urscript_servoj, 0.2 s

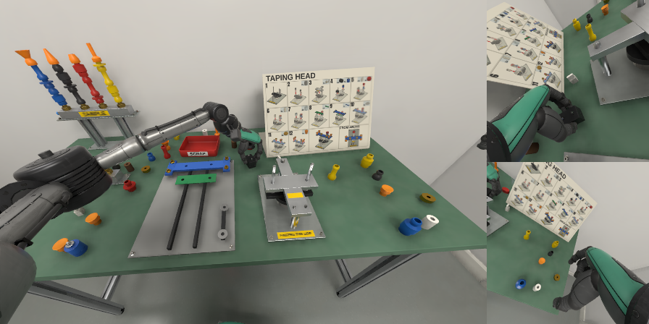R joints 85 92 -49 115 93 -78 14, 459 -378 216, -1 0 -100, 98 18 -1, 53, tips 15 0 124, 15 93 125, 6 44 74, -10 40 66, -22 39 60. L joints 83 38 -73 80 85 -60 -16, 616 99 21, -2 1 -100, -59 81 2, 22, tips 15 -26 124, 23 -63 126, 6 -64 125, -10 -40 61, -21 -40 55. Torso joints 202. Base. Head 12 31. Camera 165 18 404, 74 18 -65, 20 -98 -4
servoj([1.4802, 1.6074, -0.8536, 2.0066, 1.6157, -1.3529, 0.2526]) # right
rq_move(113) # right
set_thumb([0.015, 0.000, 0.124]) # right
set_index([0.015, 0.093, 0.125]) # right
set_middle([0.006, 0.044, 0.074]) # right
set_ring([-0.010, 0.040, 0.066]) # right
set_little([-0.022, 0.039, 0.060]) # right
servoj([1.4564, 0.6600, -1.2682, 1.4034, 1.4903, -1.0453, -0.2755]) # left
rq_move(197) # left
set_thumb([0.015, -0.026, 0.124]) # left
set_index([0.023, -0.063, 0.126]) # left
set_middle([0.006, -0.064, 0.125]) # left
set_ring([-0.010, -0.040, 0.061]) # left
set_little([-0.021, -0.040, 0.055]) # left
set_torso([0.202])
set_base([0.000, 0.000, 0.0000])
set_head([0.2079, 0.5399])

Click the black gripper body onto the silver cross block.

servoj([1.4803, 1.6090, -0.8536, 2.0073, 1.6168, -1.3523, 0.2521]) # right
set_little([-0.021, 0.039, 0.059]) # right
servoj([1.5236, 0.6837, -1.2840, 1.4666, 1.4635, -1.0721, -0.1350]) # left
rq_move(236) # left
set_thumb([0.019, -0.061, 0.110]) # left
set_index([0.020, -0.043, 0.119]) # left
set_middle([0.005, -0.048, 0.118]) # left
set_ring([-0.010, -0.041, 0.058]) # left
set_little([-0.021, -0.041, 0.053]) # left
set_base([0.000, 0.000, 0.0001])
